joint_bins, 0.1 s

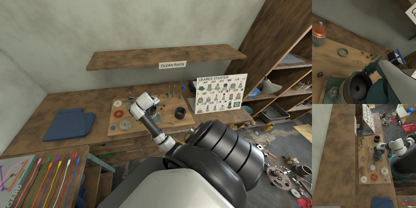R joints 6 8 112 -25 -98 54, 409 -358 145, 2 -1 -100, 47 -88 2, 75, tips 16 2 125, 24 91 126, 6 91 126, -10 43 56, -22 42 51. Torso joints 424. Base. Head -44 49. Camera 49 -58 724, 47 -46 -75, -69 -72 0

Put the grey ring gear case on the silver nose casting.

129 127 128 127 128 128 159 128 128 128 128 128 128 128 128 128 128 128 128 128 128 128 128 128 128 128 128 128
